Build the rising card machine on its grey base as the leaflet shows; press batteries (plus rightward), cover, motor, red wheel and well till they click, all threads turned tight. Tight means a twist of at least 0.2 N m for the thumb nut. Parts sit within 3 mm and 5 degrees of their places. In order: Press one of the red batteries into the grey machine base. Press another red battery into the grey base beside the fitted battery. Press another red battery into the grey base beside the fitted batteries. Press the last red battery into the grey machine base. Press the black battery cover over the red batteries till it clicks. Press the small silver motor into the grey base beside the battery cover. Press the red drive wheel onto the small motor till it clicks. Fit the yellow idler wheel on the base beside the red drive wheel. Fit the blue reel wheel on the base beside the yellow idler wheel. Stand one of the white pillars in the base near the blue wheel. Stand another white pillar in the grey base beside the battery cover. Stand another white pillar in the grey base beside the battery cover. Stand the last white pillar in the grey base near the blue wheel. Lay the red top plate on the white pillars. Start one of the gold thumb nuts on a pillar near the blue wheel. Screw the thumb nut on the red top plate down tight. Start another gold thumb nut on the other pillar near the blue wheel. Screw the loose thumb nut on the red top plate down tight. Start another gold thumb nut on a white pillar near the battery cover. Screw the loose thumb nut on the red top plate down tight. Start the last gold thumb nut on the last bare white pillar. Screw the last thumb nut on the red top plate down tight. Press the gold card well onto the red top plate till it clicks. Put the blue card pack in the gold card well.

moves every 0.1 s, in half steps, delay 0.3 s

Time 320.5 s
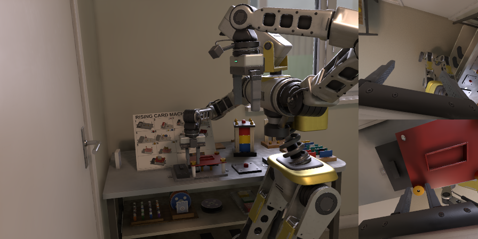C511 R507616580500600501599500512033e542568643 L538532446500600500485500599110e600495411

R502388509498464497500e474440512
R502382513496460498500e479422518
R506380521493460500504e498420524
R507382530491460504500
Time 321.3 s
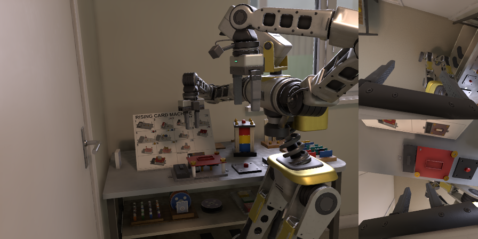C511 R508574586499600493585504552037e538547648 L538533446500600500485500599110e600495411

R519494598500466507500e638414506
R519500608502464509500
R522500619502462513500
R524500622505460516500
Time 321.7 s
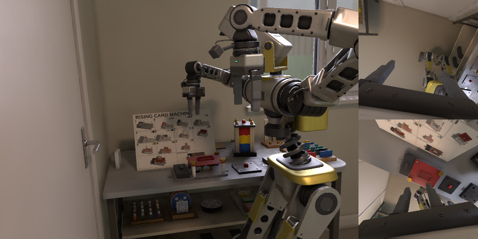C511 R512564607497599490567510574037e564527657 L539533446500600500485500599110e600495411

R524500622509460518500
R523500623513460518500e570508480
R523500623516460515500e549516485
R522500622519460508500e527514492
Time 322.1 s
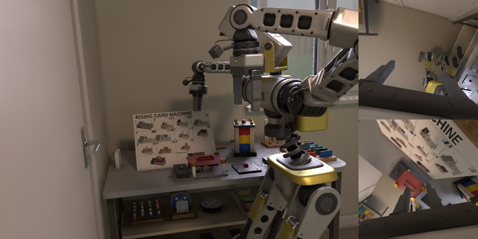C511 R517564632489599490542514590037e591516653 L539532446500600500485500599110e600495411

R522500622520460500500
R522500622518460494500
R523500623516460491500
R522500622514460489500
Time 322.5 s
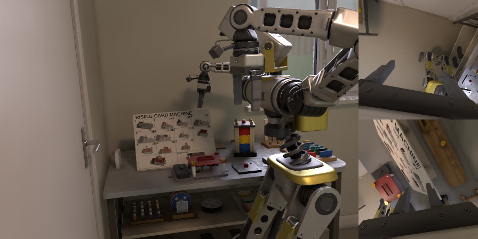C511 R522564659482598497512506599037e602519650 L539533446500600500485500599110e600495411

R522502619513460488500e458506517
R519514611509460486500e447514520
R515526599504466485500
R509534566498480484500
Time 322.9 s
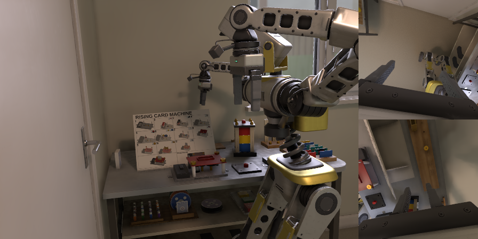C511 R527564686488599502483496598037e598519651 L538532446500600500485500599110e600495411

R503536530496492488500
R499522508497498492500
hold
hold
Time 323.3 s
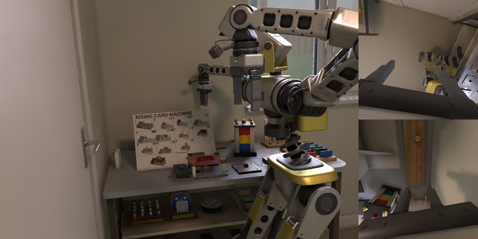C511 R531570704498600501463498593037e586522655 L538532446500600500485500599110e600495411

hold
hold
R497502500
hold
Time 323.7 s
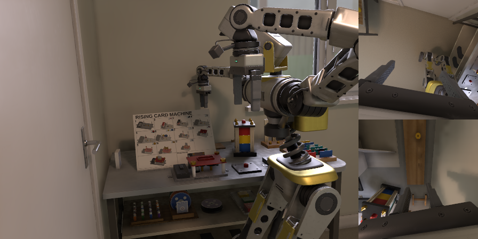C511 R531572705500600500463500593037e583522656 L538532446500600500485500599110e600495411

hold
hold
B504500500
B515500500
B530500501
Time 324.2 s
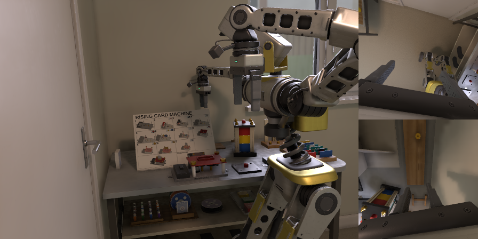C511 R530572705500600500463500593037e583522656 L538532446500600500485500599110e600495411

B544500501
B553500501
B556500500
B554500501
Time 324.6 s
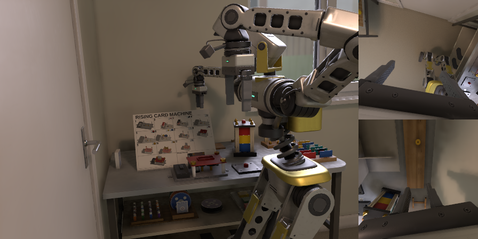C511 R522572703500600500463500593037e577522655 L530532444500600500485500599110e594495410

B546500501
B534500501
B519500500
hold
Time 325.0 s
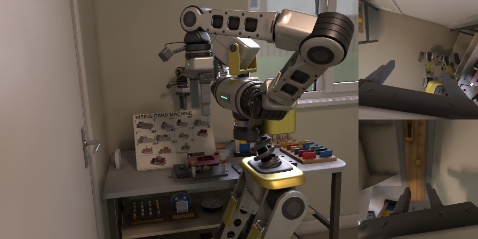C511 R497572699500600500462500593037e553522651 L506533440500600500484500599110e570495407

hold
hold
hold
hold
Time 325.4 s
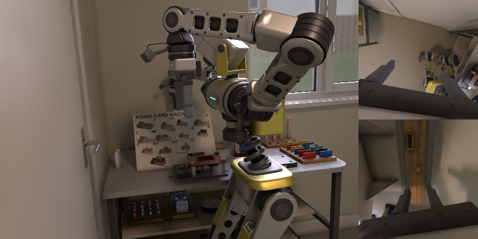C511 R490572698500600500462500593037e543522650 L499533439500600500484500599110e560495405

hold
hold
R500512500
R500528500500498500500
R500558500500496500500
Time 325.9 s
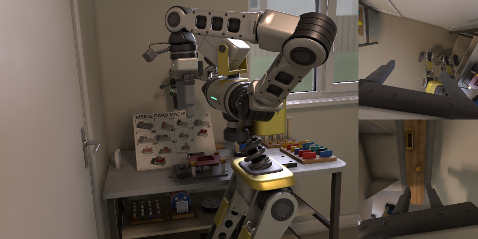C511 R490572698500600500462500593037e543522650 L500532439500600500484500599110e561495405

R500588500500496500500
R500604500500496500500
R500610500500496500500
R500612500500496500500
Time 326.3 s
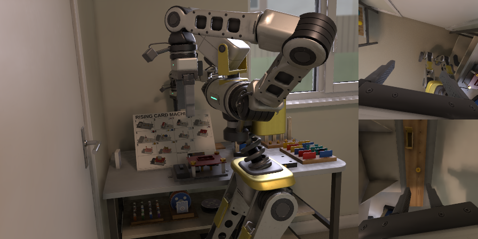C511 R490579698500600500461500592037e544523650 L499532439500600500484500599110e561495405

R500610500501494502500e473530508
R501600502
R500588500500496500500
R500566500
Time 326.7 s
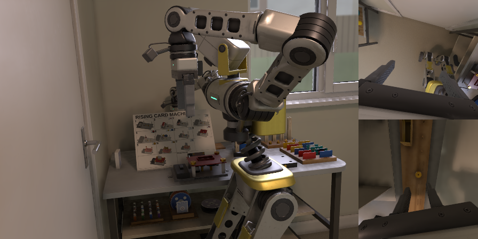C511 R490603698501600500458500591037e540527651 L499532439500600500484500599110e561495405

R500544500500498500500
R501522502
hold
hold
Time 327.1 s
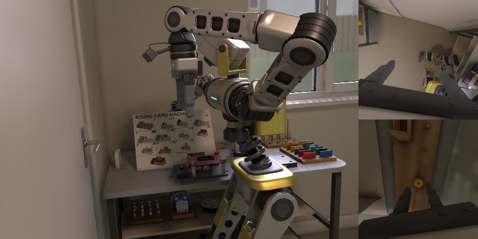C511 R490623698501600500455500589037e533533652 L499532439500600500484500599110e561495405

hold
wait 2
R504500499
hold
hold
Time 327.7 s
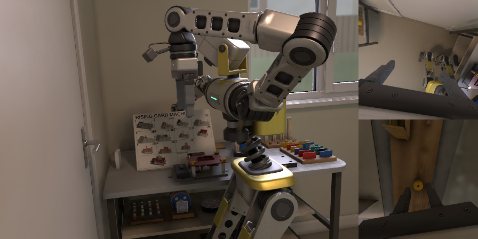C511 R490625698500600500455500589037e531534652 L499532439500600500484500599110e561495405

hold
R498514501
R497526500
R497528500
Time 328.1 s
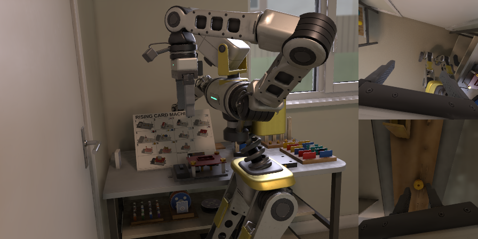C511 R491625698500600500455500589037e531534652 L499532439500600500484500599110e561495405

R500522500
R500512500
hold
hold
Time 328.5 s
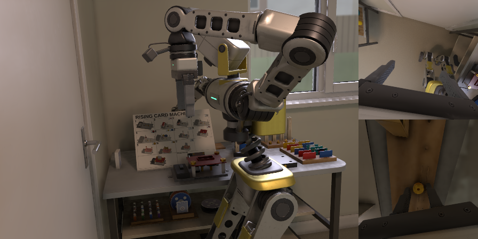C511 R490630698500600500455500589037e528535651 L499532439500600500484500599110e561495405

R500500500500500500463
hold
hold
hold
hold
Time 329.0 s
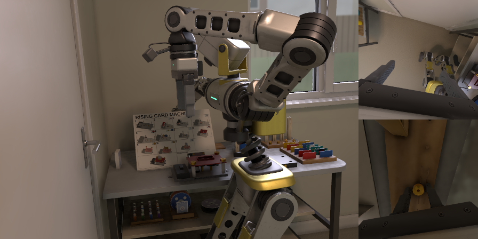C511 R490631698500600500455500589029e527536651 L499532439500600500484500599110e561495405

hold
R500480500
R500454500
R502424499
R502402499e556476498
R501388502e552480496
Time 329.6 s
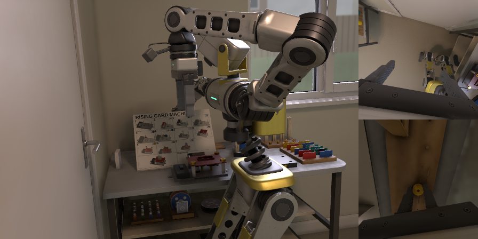C511 R490630698500600500455500589024e528535651 L499532439500600500484500599110e561495405

R498384501e538476494
R500382500e526476495
R500384500
R500388500
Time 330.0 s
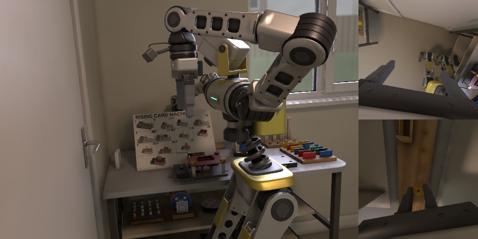C511 R490609698500600500455500589024e539530651 L499532439500600500484500599110e561495405

R499400498
R499426498
R499454498
R499478498
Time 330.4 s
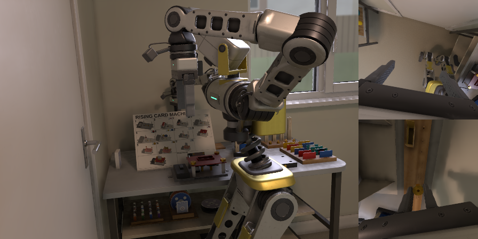C511 R490584699500600500455500589024e544525650 L499532439500600500484500599110e561495405

hold
hold
hold
hold
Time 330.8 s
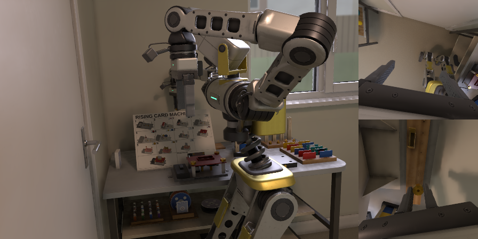C511 R490572698500600500455500589024e543522650 L499533439500600500484500599110e561495405

B498500500
B490500500
B476500499
B461500499
R507498502500500503500 B451500498
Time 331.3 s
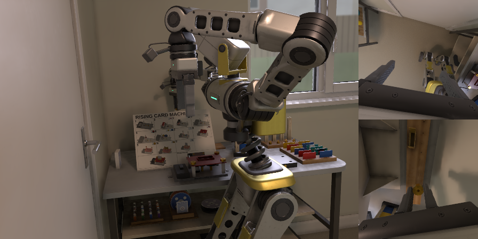C511 R490572698500600500455500589024e544522650 L499533439500600500484500599110e561495405

B449500498
B455500498
B467500499
B483500500
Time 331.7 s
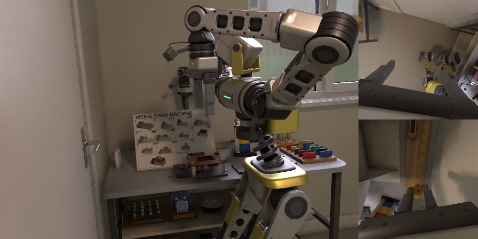C511 R506572701500600500455500589024e559523652 L514533442500600500485500599110e576495408

hold
hold
hold
hold
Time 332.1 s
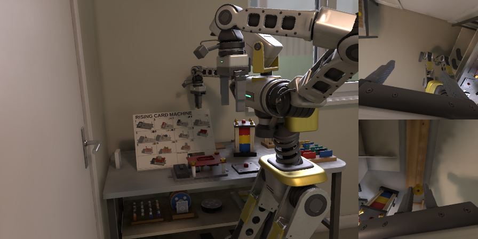C511 R523572704499600500456500590024e575523655 L530532444500600500485500599110e590495410

hold
hold
R499496498
R500478493
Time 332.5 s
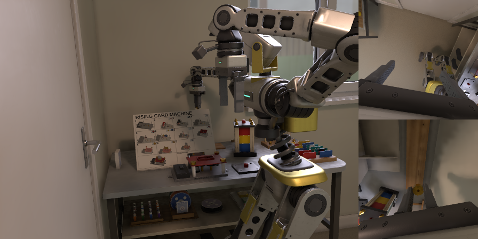C511 R521572704500600500455500590024e574523655 L529532444500600500485500599110e590495410

R498460481500496500500
R490456447500470500500
R482460413500444500500
R479476393500428500500
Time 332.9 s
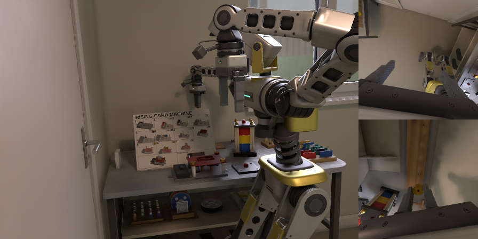C511 R521570703500600500455500590024e574522654 L529532444500600500485500599110e590495410

R478492381500422500500e532506493
R475498378497420500500
R477500380497418500500
R475500378497418500500
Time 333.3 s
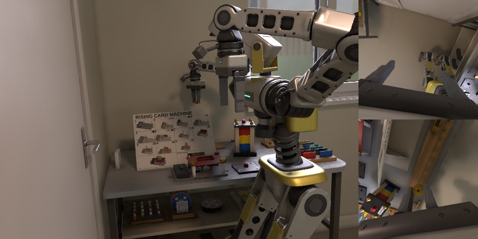C511 R518562686500600501426499568024e581519652 L529532444500600500485500599110e590495410

R477500377497418500500
R475500378499418498500
R475500378500418500500e455520514
R475500378498418501500e441524515
